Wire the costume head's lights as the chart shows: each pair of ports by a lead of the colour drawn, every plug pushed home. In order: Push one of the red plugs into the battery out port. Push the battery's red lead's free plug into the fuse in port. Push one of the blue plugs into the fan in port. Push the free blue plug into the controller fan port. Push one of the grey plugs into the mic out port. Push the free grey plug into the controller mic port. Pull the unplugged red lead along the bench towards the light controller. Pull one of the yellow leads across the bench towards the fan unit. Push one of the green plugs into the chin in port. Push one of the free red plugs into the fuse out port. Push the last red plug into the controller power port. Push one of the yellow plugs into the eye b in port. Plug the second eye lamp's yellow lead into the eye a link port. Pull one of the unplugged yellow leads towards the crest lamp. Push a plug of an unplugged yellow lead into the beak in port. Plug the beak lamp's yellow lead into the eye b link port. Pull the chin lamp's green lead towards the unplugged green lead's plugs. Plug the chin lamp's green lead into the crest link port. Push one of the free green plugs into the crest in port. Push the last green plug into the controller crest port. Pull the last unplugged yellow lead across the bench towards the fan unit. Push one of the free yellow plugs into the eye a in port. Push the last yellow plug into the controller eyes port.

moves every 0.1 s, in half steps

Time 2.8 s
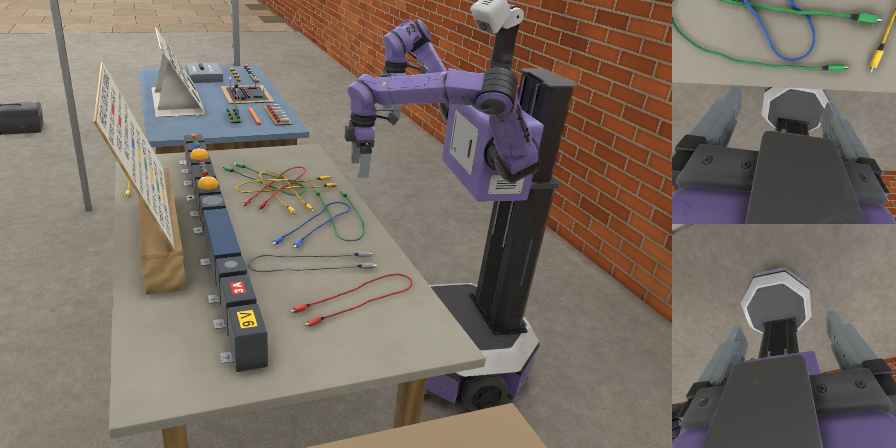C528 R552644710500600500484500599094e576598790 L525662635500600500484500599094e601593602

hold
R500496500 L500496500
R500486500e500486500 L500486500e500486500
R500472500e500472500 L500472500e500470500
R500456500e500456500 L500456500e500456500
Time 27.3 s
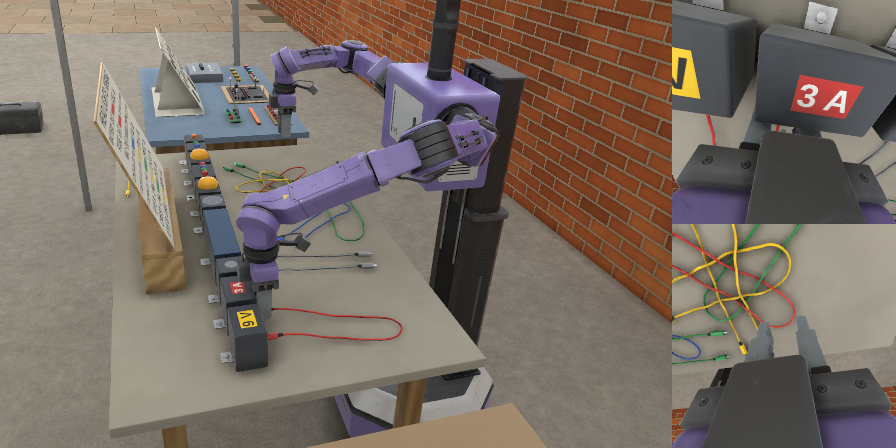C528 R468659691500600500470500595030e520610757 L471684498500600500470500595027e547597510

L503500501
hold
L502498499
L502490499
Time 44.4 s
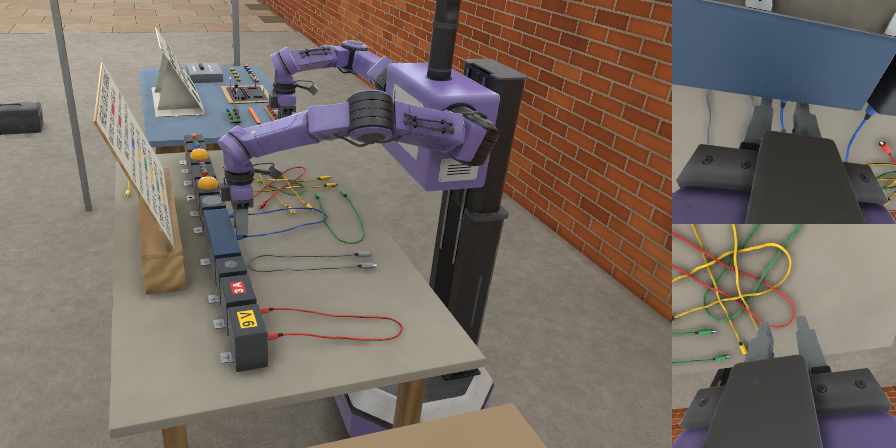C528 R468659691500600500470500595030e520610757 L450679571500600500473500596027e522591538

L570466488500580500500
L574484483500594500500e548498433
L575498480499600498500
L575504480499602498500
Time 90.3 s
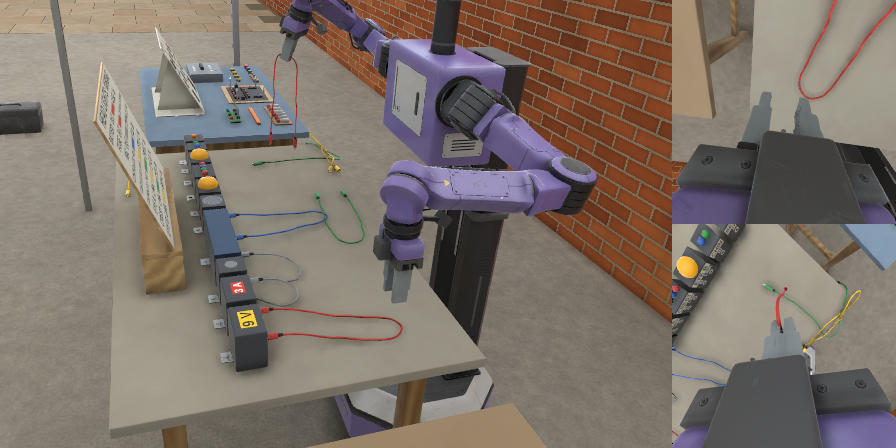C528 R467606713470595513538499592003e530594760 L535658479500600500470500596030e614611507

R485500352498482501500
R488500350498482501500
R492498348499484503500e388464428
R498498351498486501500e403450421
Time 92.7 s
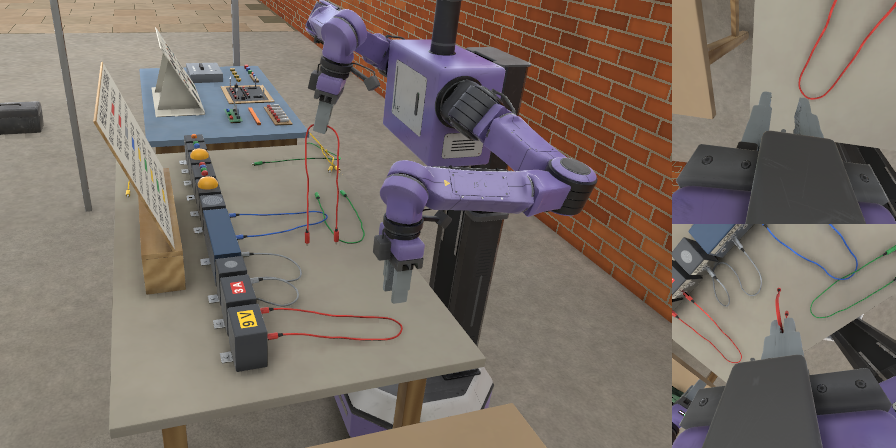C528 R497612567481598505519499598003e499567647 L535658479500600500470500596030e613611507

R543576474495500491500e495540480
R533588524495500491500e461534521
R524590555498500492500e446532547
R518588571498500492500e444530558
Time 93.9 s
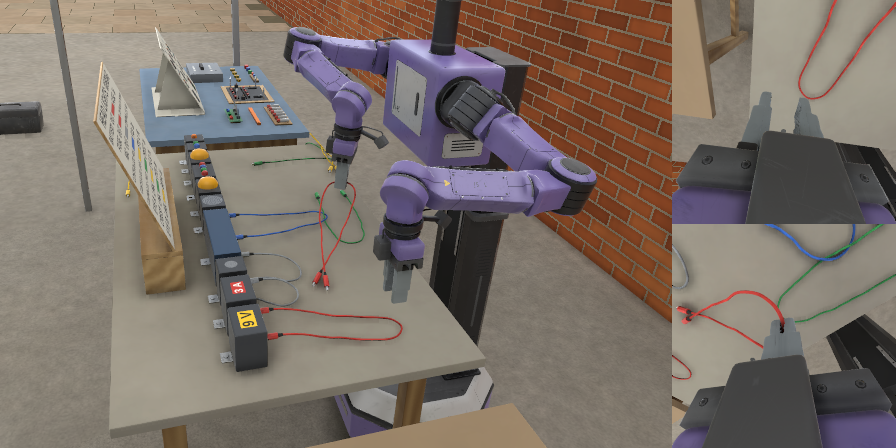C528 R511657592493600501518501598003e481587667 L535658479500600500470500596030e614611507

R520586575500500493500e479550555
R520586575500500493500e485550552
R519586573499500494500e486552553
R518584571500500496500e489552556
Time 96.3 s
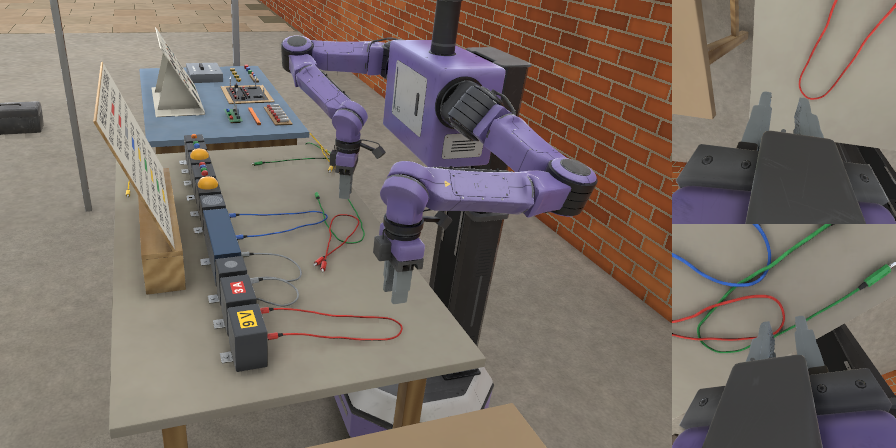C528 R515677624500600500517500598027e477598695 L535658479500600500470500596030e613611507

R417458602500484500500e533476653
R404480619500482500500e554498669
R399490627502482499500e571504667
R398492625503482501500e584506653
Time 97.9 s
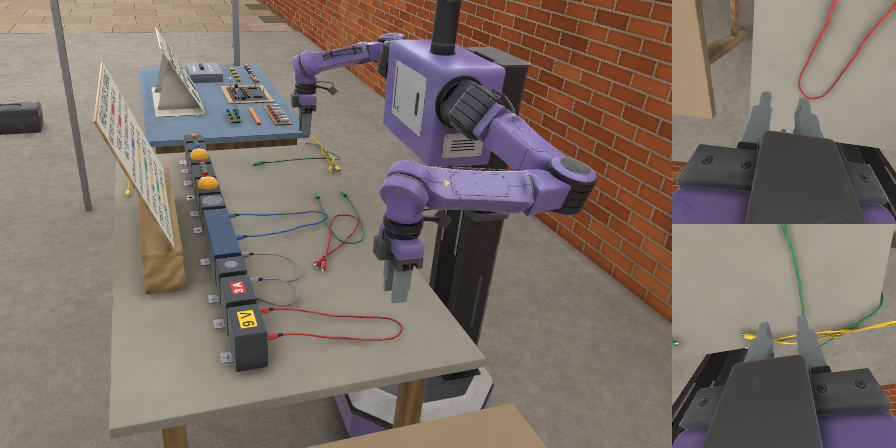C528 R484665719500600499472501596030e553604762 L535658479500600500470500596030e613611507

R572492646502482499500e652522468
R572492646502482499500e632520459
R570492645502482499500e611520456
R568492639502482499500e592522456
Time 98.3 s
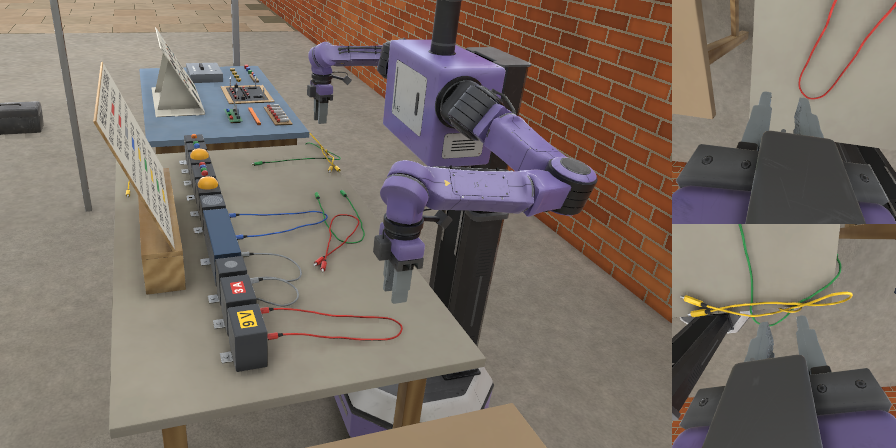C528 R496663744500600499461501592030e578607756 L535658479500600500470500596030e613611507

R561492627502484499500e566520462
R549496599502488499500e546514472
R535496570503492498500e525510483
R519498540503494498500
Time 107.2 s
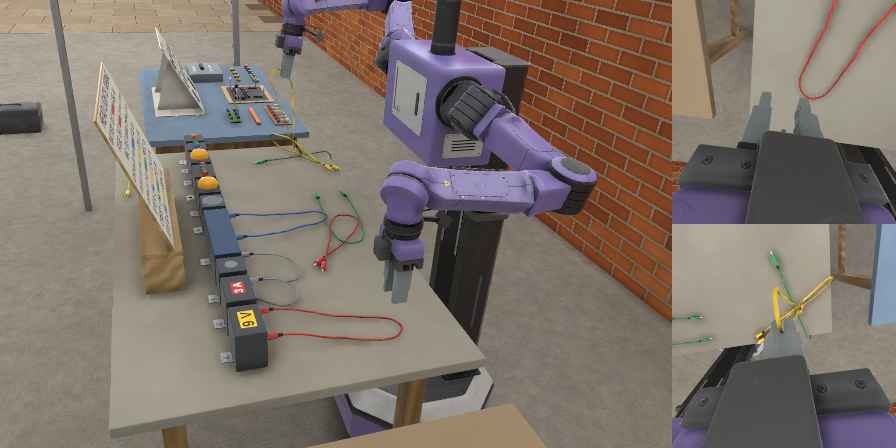C528 R465621719483598494470500595003e551568756 L535658479500600500470500596030e613611507

R449446421497500514500e375650534
R455452429497500511500e379612506
R466460441499500510500e403576491
R479474461
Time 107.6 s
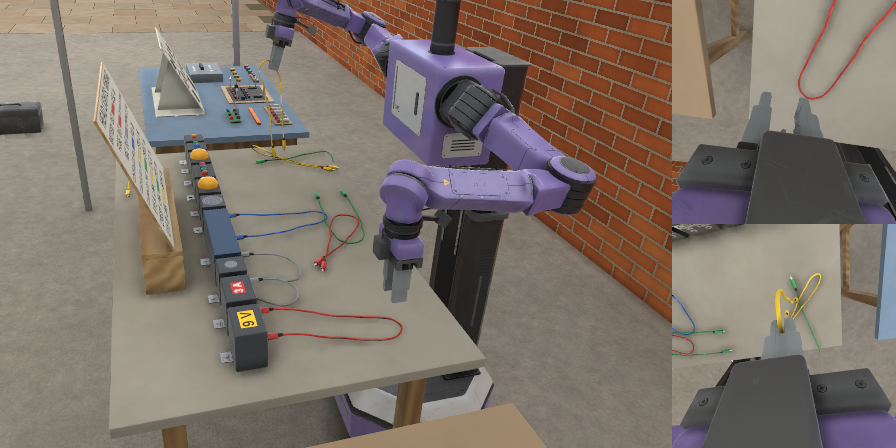C528 R457612707476597492470500595003e531590760 L534658479500600500470500596030e613611507

R492486479
hold
R500500500
hold
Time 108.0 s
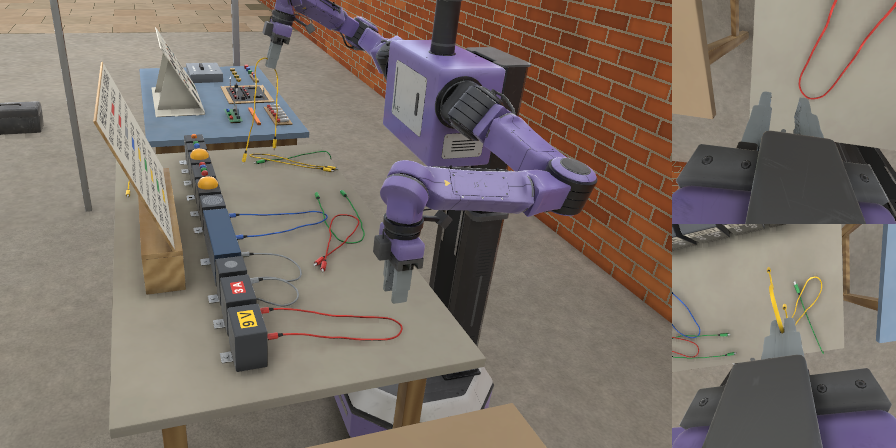C528 R456610704475597493470500595003e526592759 L535658479500600500470500596030e613611507

hold
hold
hold
hold
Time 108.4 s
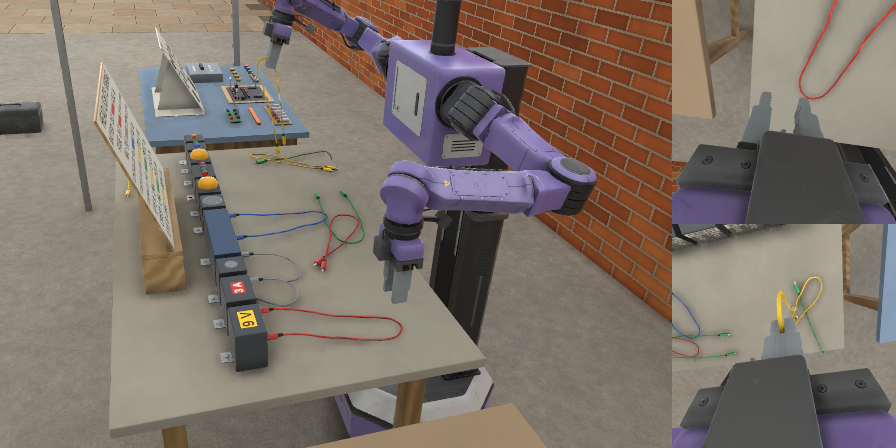C528 R456610704475597493470500595003e527592759 L535658479500600500470500596030e613611507

hold
hold
hold
hold
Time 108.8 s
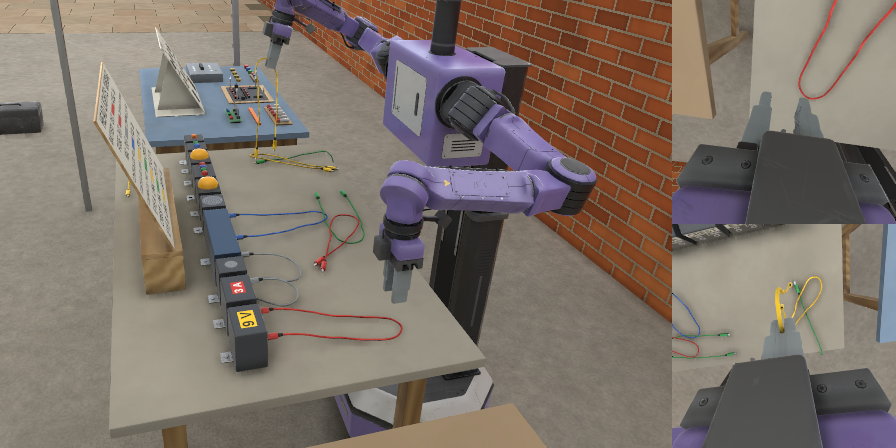C528 R456610704475597493470500595003e527592759 L535658479500600500470500596030e613611507

hold
hold
hold
hold
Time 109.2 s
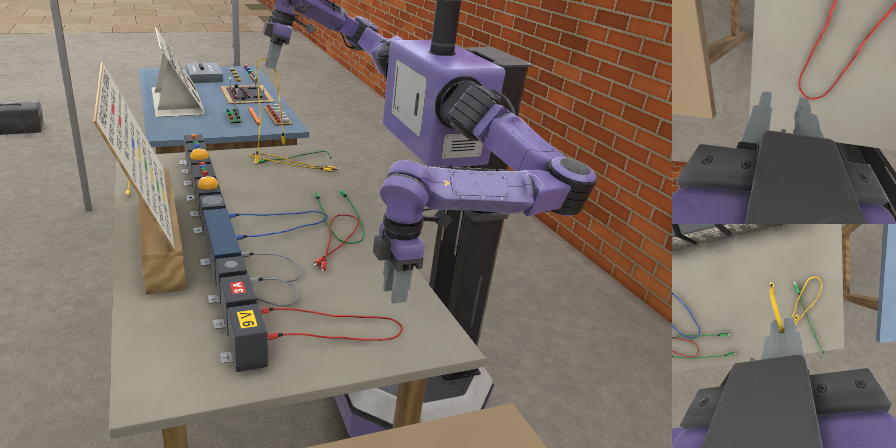C528 R456610704475597493470500595003e527592759 L535658479500600500470500596030e613611507

hold
hold
hold
hold
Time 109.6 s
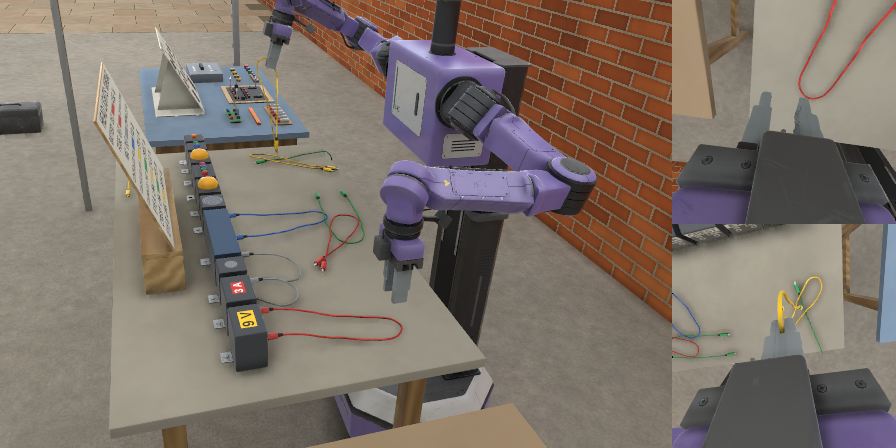C528 R456610704475597493470500595003e527592759 L535658479500600500470500596030e613611507

hold
hold
hold
hold
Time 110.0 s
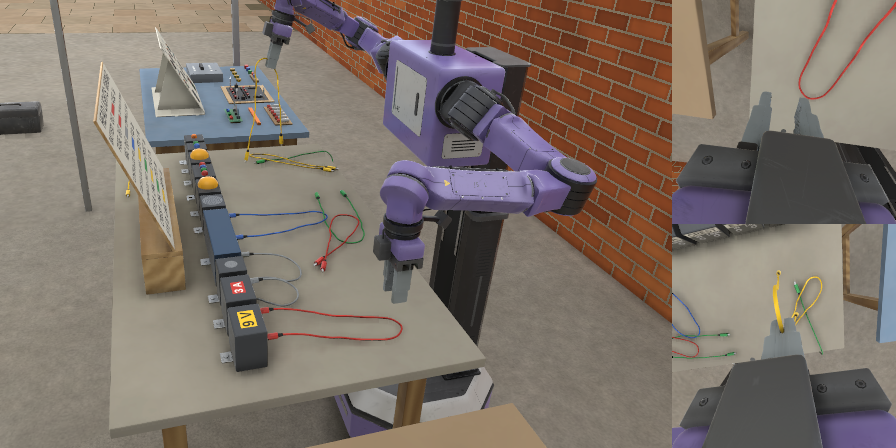C528 R456610704475597493470500595003e527592759 L535658479500600500470500596030e613611507

hold
hold
hold
hold
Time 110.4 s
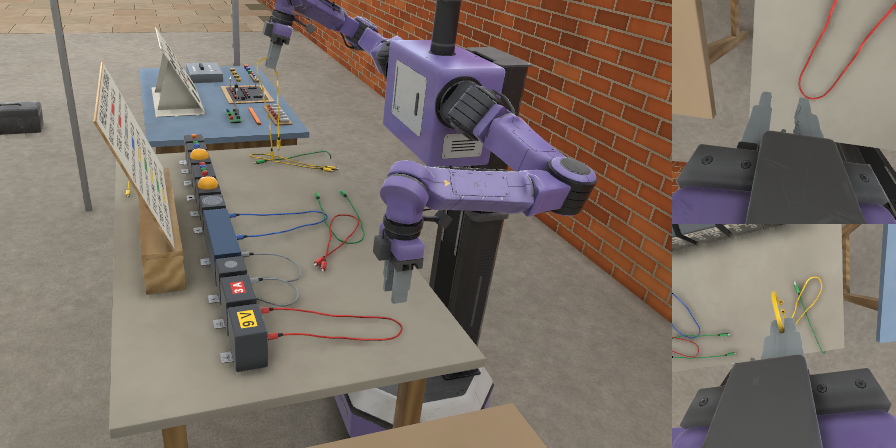C528 R456610704475597493470500595003e527592759 L535658479500600500470500596030e613611507

hold
hold
hold
hold
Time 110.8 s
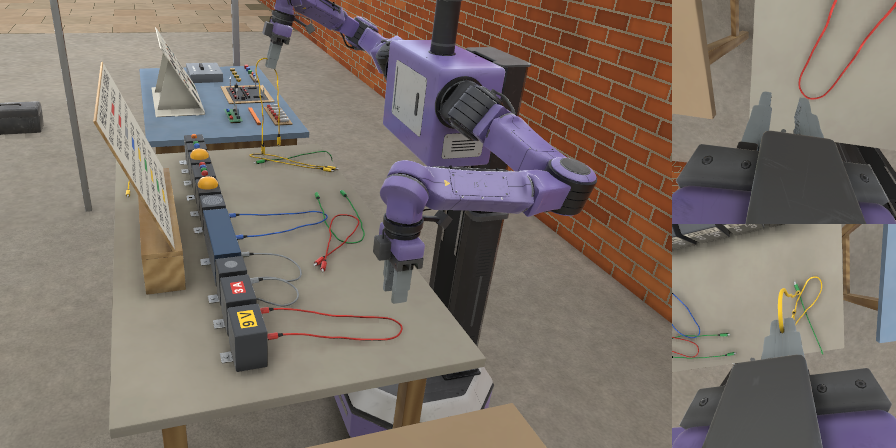C528 R456610704475597493470500595003e527592759 L535658479500600500470500596030e613611507

hold
hold
hold
hold
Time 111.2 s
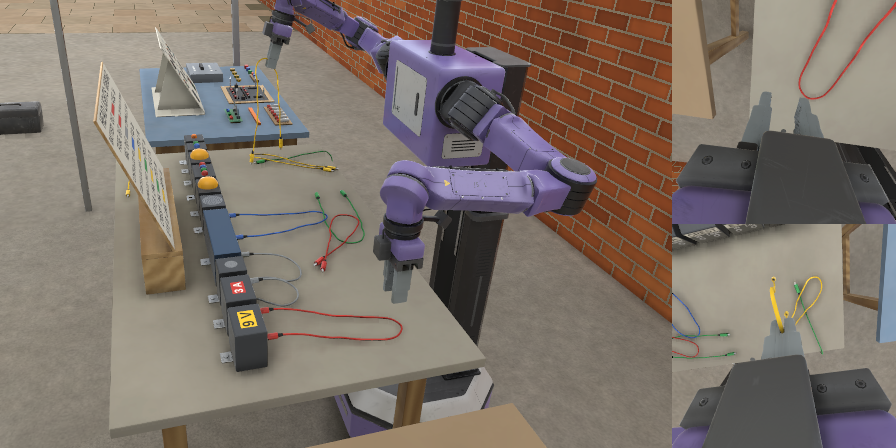C528 R456610704475597493470500595003e527592759 L535658479500600500470500596030e613611507

hold
hold
hold
hold
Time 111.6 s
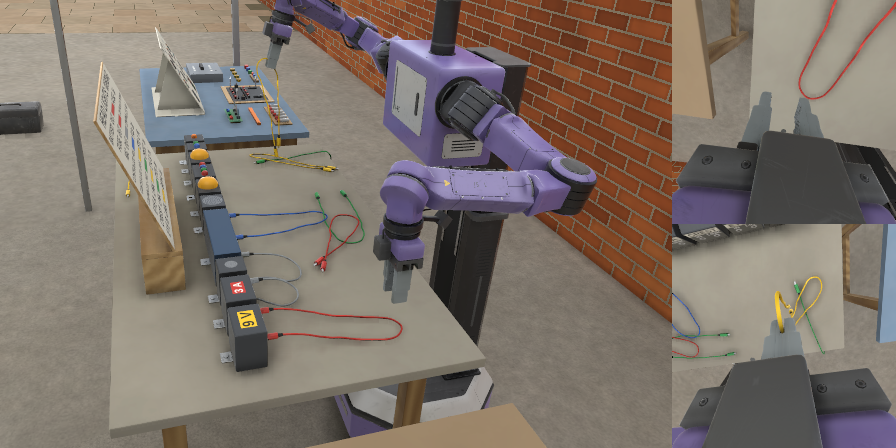C528 R456610704475597493470500595003e527592759 L535658479500600500470500596030e613611507

hold
hold
hold
hold
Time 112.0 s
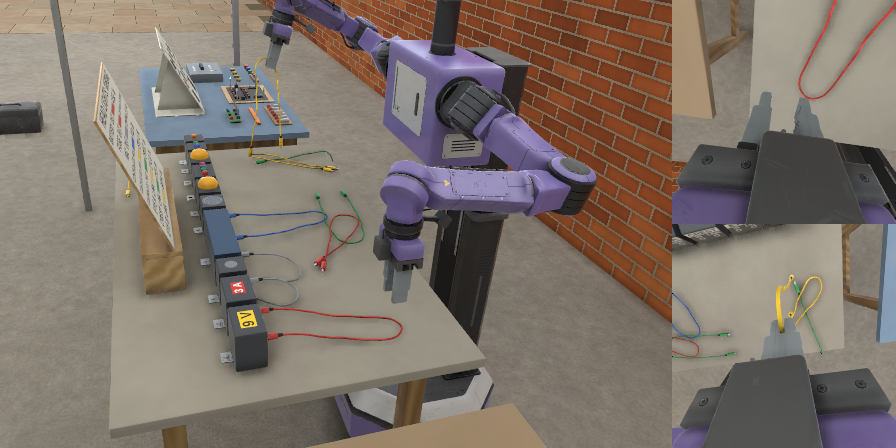C528 R456610704475597493470500595003e527592759 L535658479500600500470500596030e613611507

hold
hold
hold
hold
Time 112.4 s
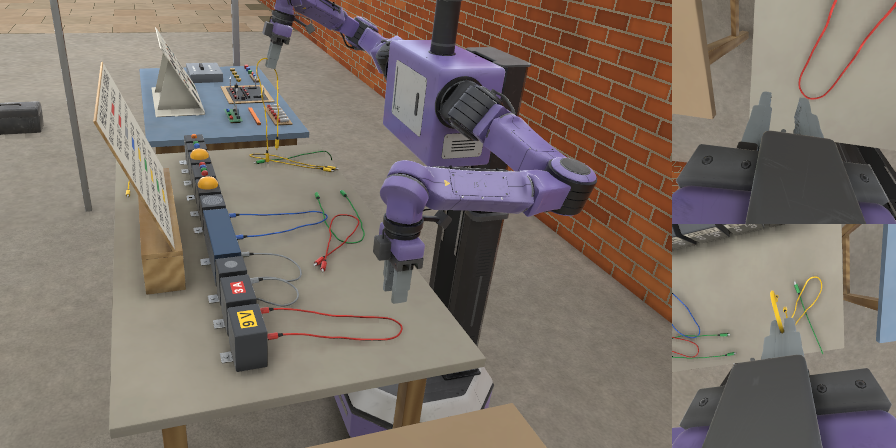C528 R456610704475597493470500595003e527592759 L535658479500600500470500596030e613611507

hold
hold
hold
hold
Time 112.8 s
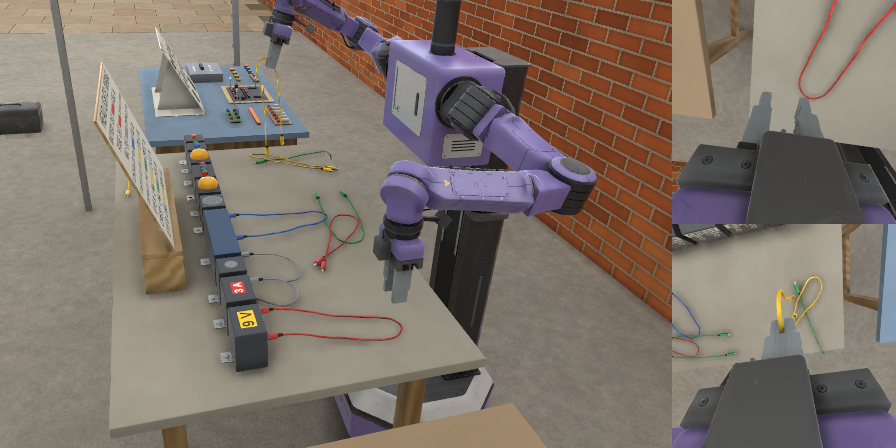C528 R456610704475597493470500595003e527592759 L535658479500600500470500596030e613611507

hold
hold
hold
hold
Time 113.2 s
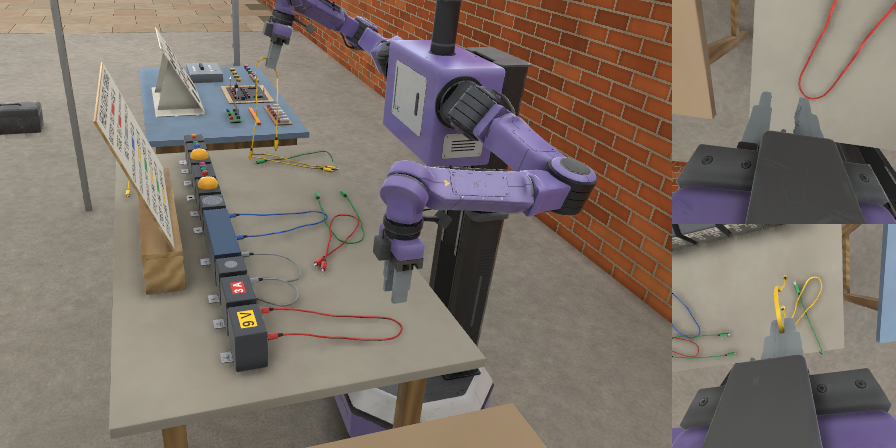C528 R456610704475597493470500595003e527592759 L535658479500600500470500596030e613611507

hold
hold
hold
hold
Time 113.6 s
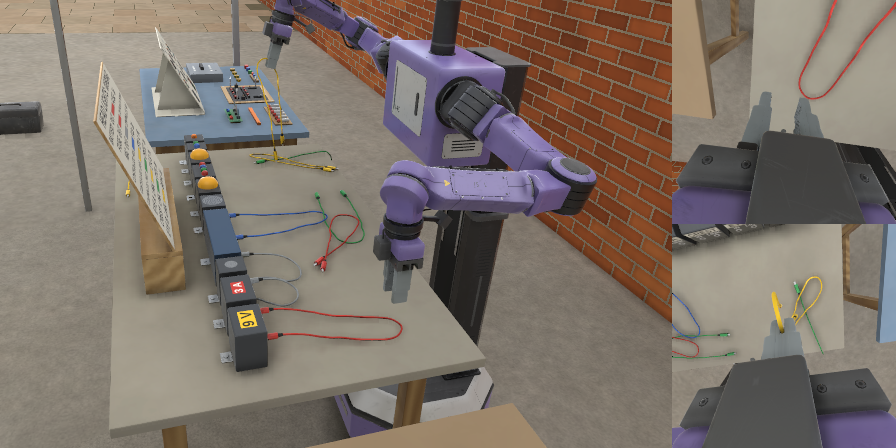C528 R456610704475597493470500595003e527592759 L535658479500600500470500596030e613611507

hold
hold
hold
hold
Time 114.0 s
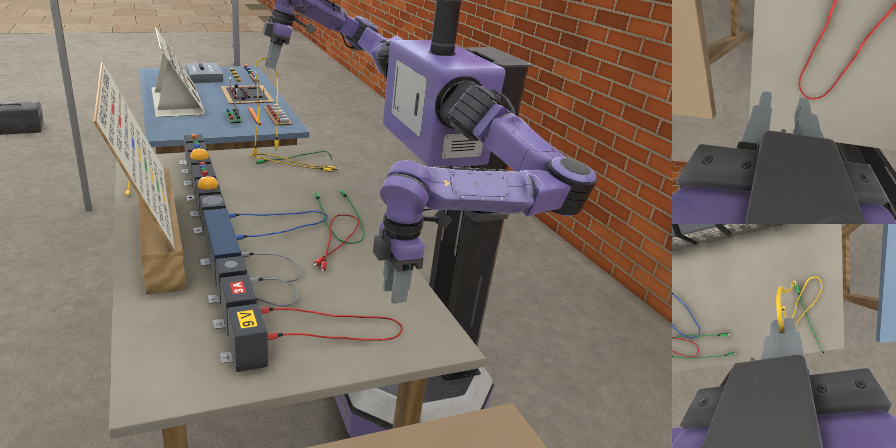C528 R456610704475597493470500595003e527592759 L535658479500600500470500596030e613611507

hold
hold
R503506470
R508514436499500498500
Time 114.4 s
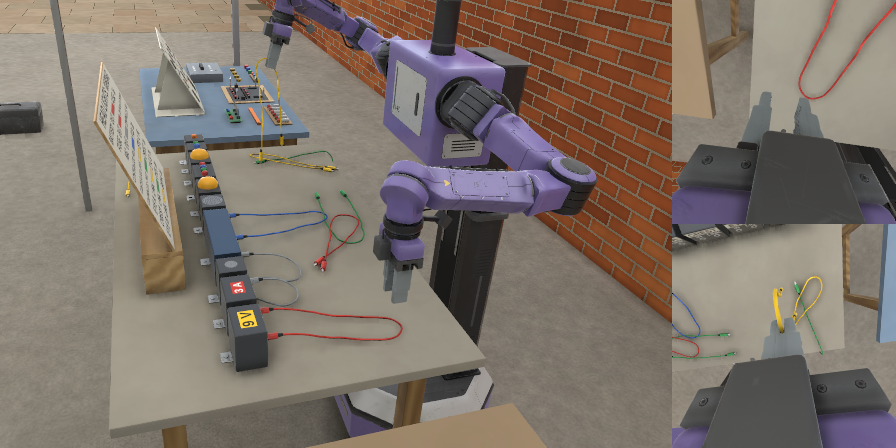C528 R456610704475597493470500595003e526593759 L535658479500600500470500596030e613611507

R512524401e428530471 Le500502500
R514530381500500496500e418522461 Le500500500
R516538373501500495500e415510453 Le500500500
R519544374501500495500e414508447
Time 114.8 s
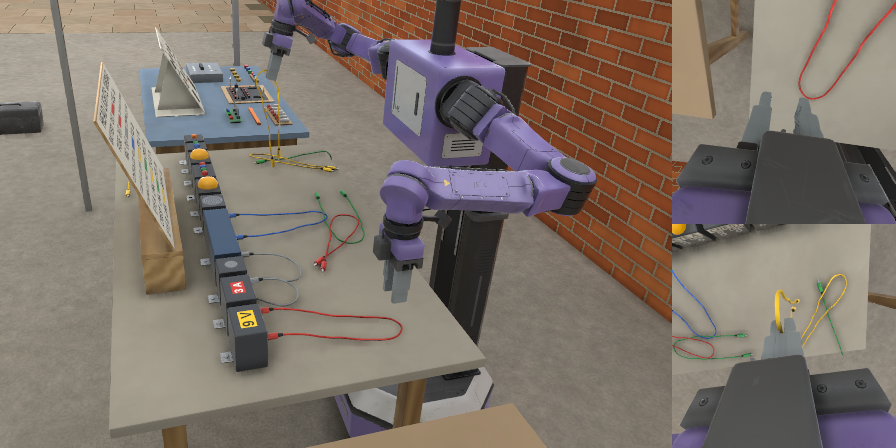C528 R458616684478597493470500596003e512597752 L535658479500600500470500596030e613611507

R522554379501500495500e421510443
R524564385501500495500e426518440
R525574391500500493500e433526436
R526582397500500493500e439534434
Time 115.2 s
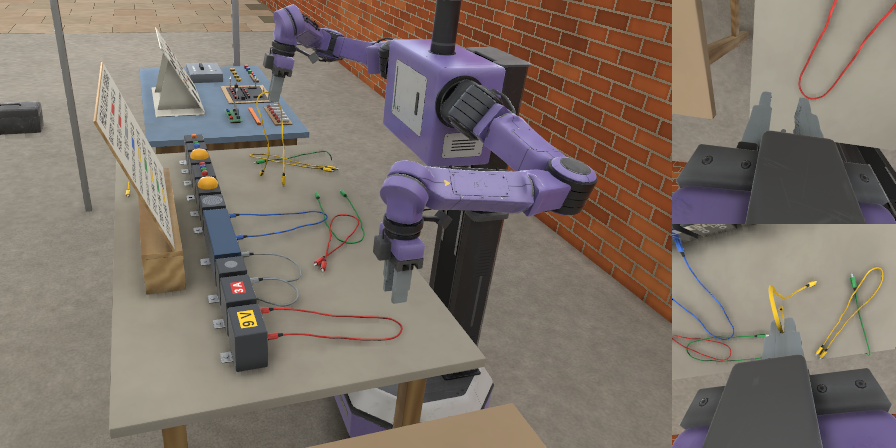C528 R461625666480598494471500596003e498600742 L535658479500600500470500596030e613611507

R528588403501500490500e445538433
R527592409501500490500e452544433
R526592412501500490500e457546430
R526594412502500492500e461548425
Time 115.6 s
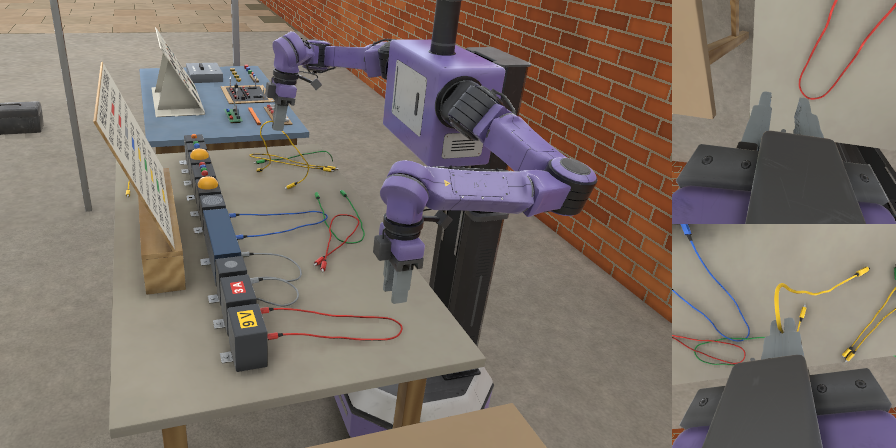C528 R466642647487599496471500596003e489607730 L535658479500600500470500596030e613611507

R528596411502500492500e468554424
R528594411502500492500e473556421
R528594411501500490500e481560418
R528594411501500490500e487560417
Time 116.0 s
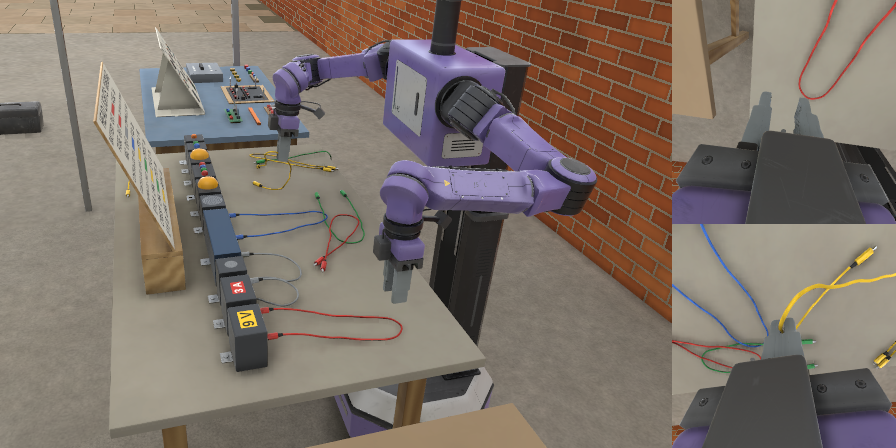C528 R471658632492600498471499596003e483616715 L535658479500600500470500596030e613611507

R526594412501500490500e493558415
R526594412499500491500e500558416
R525590414500500493500e506554417
R525584417499500494500e512550420
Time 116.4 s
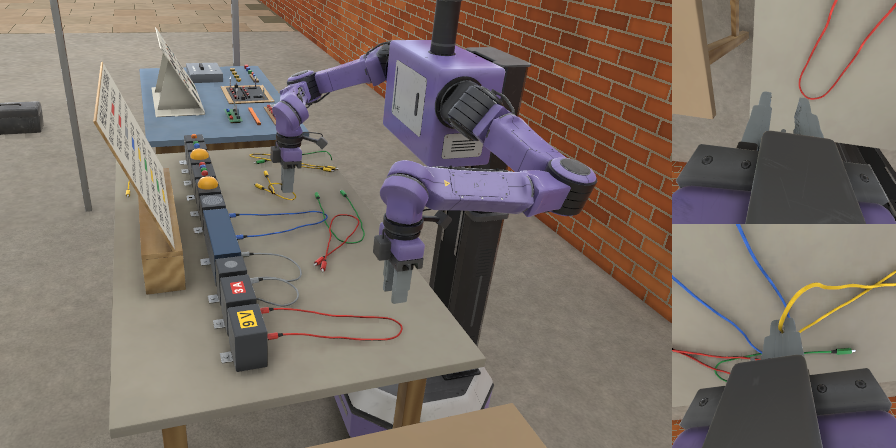C528 R475672618497600500471500596003e483625700 L535658479500600500470500596030e613611507

R521574424500500496500e515544425
R517562431e516536434
R514550442e515530444
R511538456
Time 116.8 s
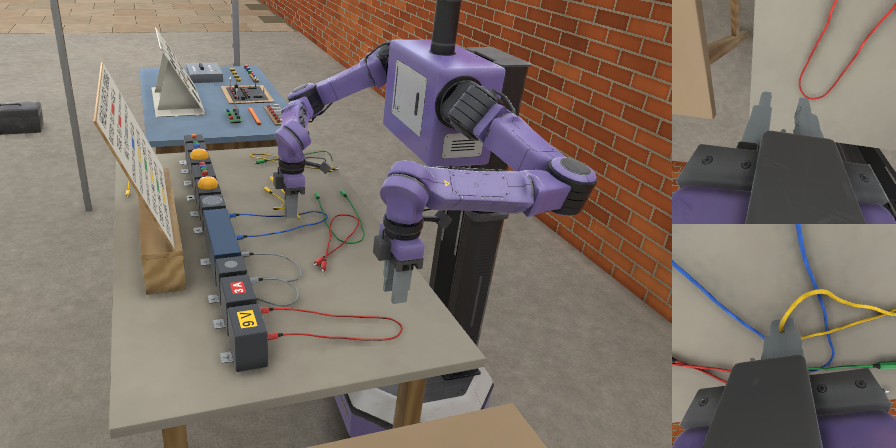C528 R479686603499600500470499596003e485631687 L535658479500600500470500596030e613611507

R507524473
hold
R499504498499500498500
hold
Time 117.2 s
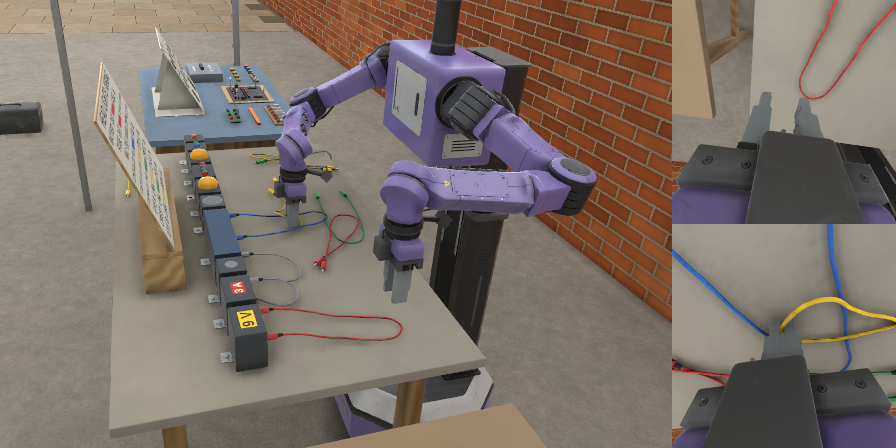C528 R480689600499600500471500596003e486633684 L535658479500600500470500596030e613611507

hold
hold
hold
hold
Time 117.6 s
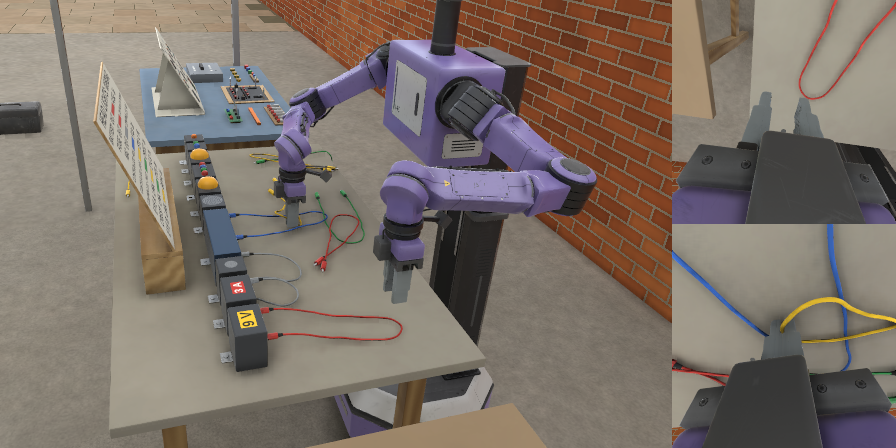C528 R480689600500600500471500596003e486633684 L535658479500600500470500596030e613611507

hold
hold
hold
hold
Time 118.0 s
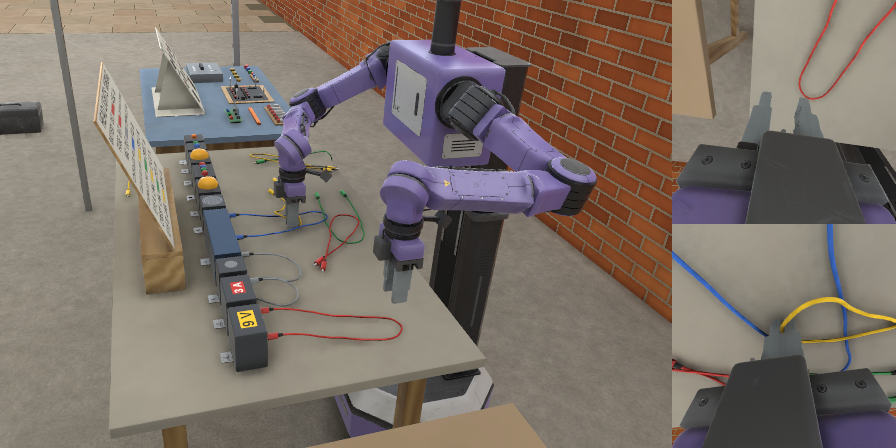C528 R480689600500600500471500596003e486633684 L535658479500600500470500596030e613611507

hold
hold
hold
hold
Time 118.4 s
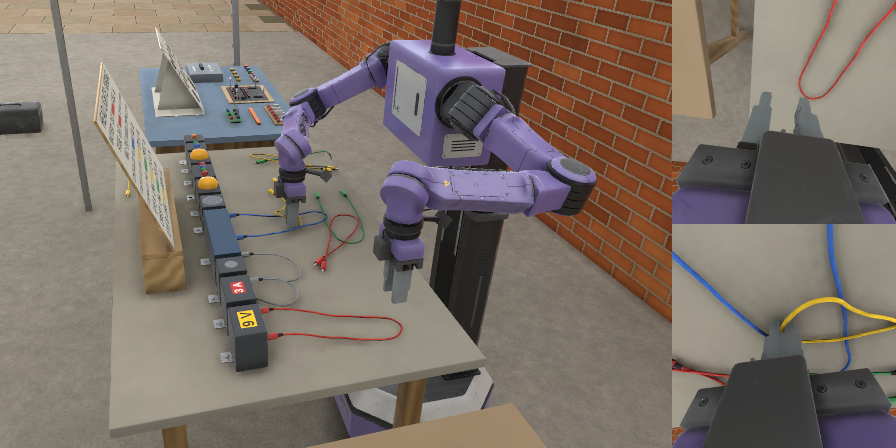C528 R480689600500600500471500596003e486633684 L535658479500600500470500596030e613611507

hold
hold
hold
hold
